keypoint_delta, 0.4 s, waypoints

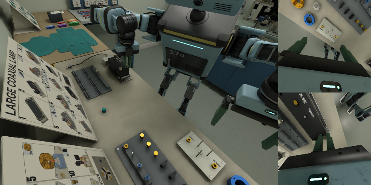R -41 409 620, 0 100 -1, 93 0 38, 13. L 274 300 177, 0 100 0, -85 0 52, 110. Base. Camera 1349, 4 70 71, 100 -6 0

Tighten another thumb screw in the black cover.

R499500500515500524487500477 L501501499499499501499500501 B500500500
